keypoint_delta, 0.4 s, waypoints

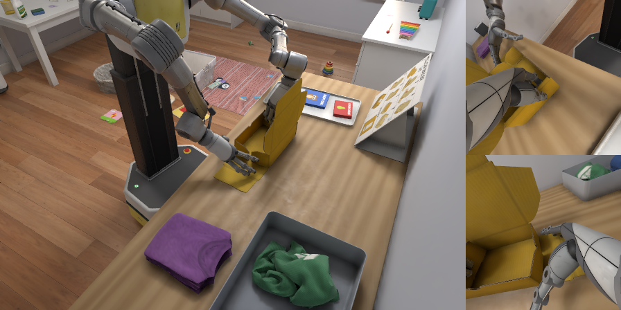R 28 825 906, 51 66 55, 59 20 -78, 104, tips 6 -36 117, 42 125 128, 6 148 124, -12 144 108. L 192 819 1129, 18 97 16, 71 -25 65, 10, tips 22 -70 128, 28 -97 133, 5 -96 141, -17 -88 135. Base. Camera 1633, 0 68 73, 100 0 0

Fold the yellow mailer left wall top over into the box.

R500500500t500500500i500500501 L500509499492502495507497509t504481488i498525497m501511499r501503500 B500500500
